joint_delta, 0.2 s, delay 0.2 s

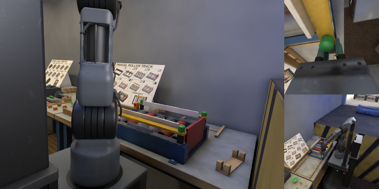R joints -46 -5 136 0 49 136, 261 207 82, 1 0 -100, -100 0 -1, 21. Torso joints 433. Base. Camera -223 -362 299, 79 59 -17, 60 -80 6

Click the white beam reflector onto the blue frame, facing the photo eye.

R501494501499501500515 T501
